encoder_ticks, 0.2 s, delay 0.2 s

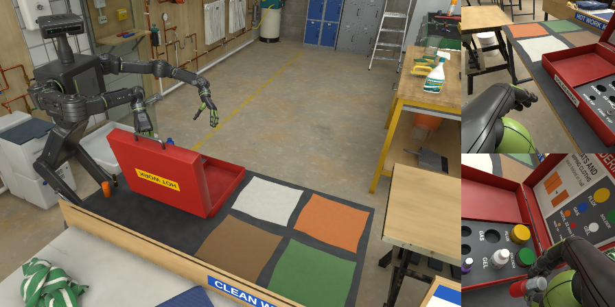R joints 98 28 -100 104 65 -103 124, 504 -141 189, 0 0 -100, 65 -76 0, 15, tips 16 30 124, 24 59 125, 6 62 126, -10 43 56, -22 42 51. L joints 76 39 -81 55 122 -50 -5, 642 189 148, -19 -58 -79, -96 29 2, 96, tips 15 12 123, 21 -106 124, 4 -106 125, -13 -107 122, -28 -104 102. Torso joints 430. Base. Camera 1241 -1271 996, -24 79 -56, 95 30 1
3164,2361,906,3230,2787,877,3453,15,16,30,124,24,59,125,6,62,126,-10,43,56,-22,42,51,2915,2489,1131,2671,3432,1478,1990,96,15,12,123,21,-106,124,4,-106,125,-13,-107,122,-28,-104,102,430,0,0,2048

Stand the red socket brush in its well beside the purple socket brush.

3156,2212,903,2939,2817,898,3384,0,16,41,121,23,54,124,6,57,124,-10,44,55,-21,42,51,2916,2490,1131,2672,3431,1478,1990,96,15,12,123,21,-106,124,4,-106,125,-13,-107,122,-28,-104,102,430,0,0,2048
